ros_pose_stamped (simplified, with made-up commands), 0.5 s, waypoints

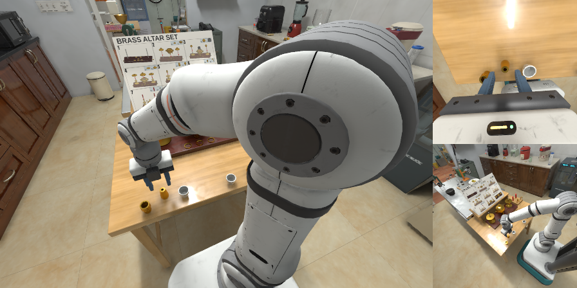R 359 165 80, 0 1 -100, -3 -100 -1, 44. Base. Head -23 43. Camera 0 118 550, 67 -29 -68, -39 -92 0
pose: {position: {x: 0.3591, y: 0.1651, z: 0.0803}, orientation: {x: -1.000, y: 0.017, z: 0.000, w: 0.003}}
gripper: {position: 0.0441}
base: {forward: 0.0000, left: 0.0000, turn_left: 0.000}
head: {pan: -0.402, tilt: 0.751}

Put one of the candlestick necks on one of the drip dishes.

pose: {position: {x: 0.3591, y: 0.1653, z: 0.0162}, orientation: {x: -1.000, y: 0.017, z: 0.001, w: 0.002}}
base: {forward: 0.0001, left: 0.0000, turn_left: 0.000}
